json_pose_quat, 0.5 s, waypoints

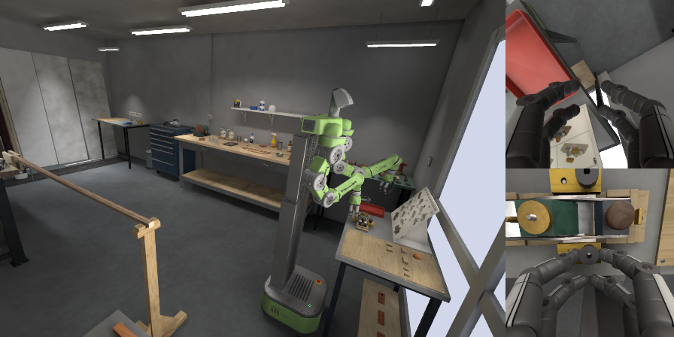R 273 91 46, 14 -1 -99, 0 -100 1, 18, tips 18 -17 147, 18 16 146, -18 6 143, -18 -9 144. L 441 475 135, 0 0 -100, 54 84 -1, 26, tips 18 21 146, 18 -21 147, -18 -21 147, -18 21 147. Base. Camera 278 -1432 766, -44 84 -32, 87 49 8
{"right": {"position": [0.273, 0.091, 0.046], "rotation": [0.003, 0.998, 0.000, 0.069], "gripper": 0.018, "thumb": [0.018, -0.017, 0.147], "index": [0.018, 0.016, 0.146], "middle": [-0.018, 0.006, 0.143], "ring": [-0.018, -0.009, 0.144]}, "left": {"position": [0.441, 0.475, 0.135], "rotation": [0.001, -0.284, -0.959, 0.002], "gripper": 0.026, "thumb": [0.018, 0.021, 0.146], "index": [0.018, -0.021, 0.147], "middle": [-0.018, -0.021, 0.147], "ring": [-0.018, 0.021, 0.147]}, "base": [0.000, 0.000, 0.000]}

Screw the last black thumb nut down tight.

{"right": {"position": [0.283, 0.106, 0.048], "rotation": [-0.108, 0.846, -0.519, 0.057], "gripper": 0.003, "thumb": [0.018, -0.010, 0.144], "index": [0.018, 0.010, 0.144], "middle": [-0.018, 0.005, 0.143], "ring": [-0.018, -0.008, 0.143]}, "left": {"position": [0.441, 0.476, 0.135]}}
